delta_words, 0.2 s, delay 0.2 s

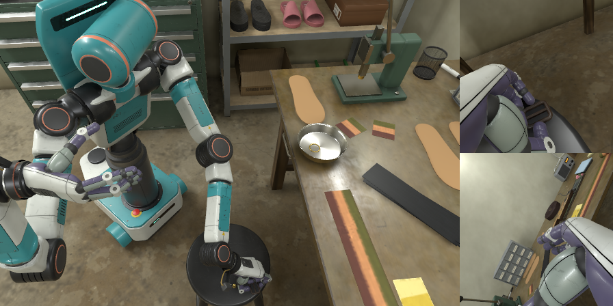R -199 413 342, 71 -9 70, 70 19 -69, 93, tips 15 -10 122, 21 103 119, 4 105 123, -13 105 119, -28 101 98. L 78 1090 316, 9 95 -31, -97 1 -25, 12, tips 17 -26 104, 17 -70 105, 6 -36 86, -9 -32 78, -18 -32 70. Camera 1536, 0 77 63, 100 0 0

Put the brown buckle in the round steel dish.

R right 0 L left 1 up 7 tipaway 0 close 7t500498499i501504499m501503493r500502493l502501493
